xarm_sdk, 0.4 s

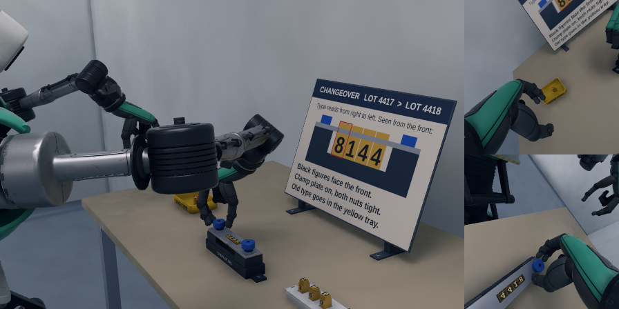R 498 -86 69, 2 1 -100, -47 88 0, 30, tips 15 24 124, 24 70 126, 6 70 126, -10 40 66, -21 39 60. L 436 185 165, 0 -1 -100, -100 -1 0, 51, tips 15 -14 124, 23 -80 126, 6 -79 125, -10 -40 66, -21 -39 59. Base. Camera 11 -1055 511, 46 85 -27, 87 -48 -4
right.set_servo_cartesian([497.6, -85.5, 68.9, 179.9, 1.1, -151.8])
right.set_gripper_position(270)
right.move_thumb(15.0, 24.3, 124.4)
right.move_index(23.8, 69.6, 126.0)
right.move_middle(6.3, 69.9, 125.6)
right.move_ring(-9.7, 40.4, 66.2)
right.move_little(-21.3, 38.7, 59.7)
left.set_servo_cartesian([436.4, 184.7, 164.7, 179.9, -0.3, -89.5])
left.set_gripper_position(447)
left.move_thumb(15.1, -13.9, 124.4)
left.move_index(23.3, -79.5, 125.6)
left.move_middle(6.0, -79.4, 125.5)
left.move_ring(-10.1, -40.2, 65.8)
left.move_little(-21.0, -39.4, 59.2)
base.move(0.0, 0.0, 0.0)

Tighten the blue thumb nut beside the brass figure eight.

right.set_servo_cartesian([498.2, -84.8, 68.4, 180.8, 0.5, -94.1])
right.set_gripper_position(273)
right.move_thumb(14.9, 24.4, 124.4)
right.move_middle(6.5, 70.4, 125.6)
right.move_ring(-9.7, 40.5, 65.5)
right.move_little(-21.1, 38.7, 59.8)
left.set_servo_cartesian([436.2, 185.0, 164.7, 179.9, -0.4, -89.5])
left.set_gripper_position(449)
left.move_thumb(15.1, -14.0, 124.4)
left.move_ring(-10.1, -40.3, 65.5)
left.move_little(-21.4, -39.4, 58.5)
